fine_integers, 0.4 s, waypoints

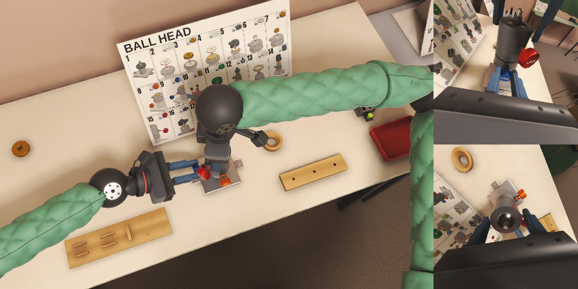R 588 16 156, 0 0 -100, -94 33 0, 70. L 583 77 84, 8 -94 -34, -100 -8 0, 22. Camera 295 99 950, 36 -10 -93, -26 -97 0
58806,1626,15554,-18141,25629,66,7006,58307,7679,8414,15340,-14097,10739,2220

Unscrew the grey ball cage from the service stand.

58789,1674,15488,-12076,29003,45,7006,58283,7632,8390,15338,-14119,10706,1729
